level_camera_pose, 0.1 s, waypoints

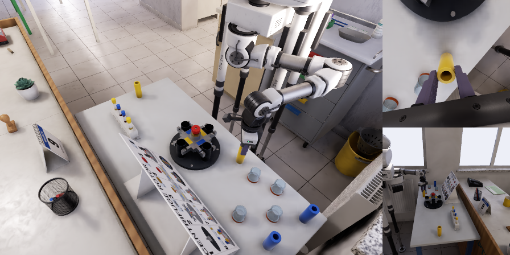R 216 685 524, 0 100 0, 13 0 99, 31. Base. Camera 774, 2 74 67, 100 -2 0
R554671381500600500513500599031 B500500500

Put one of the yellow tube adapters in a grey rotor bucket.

R553662382500600500513500599026 B500501499
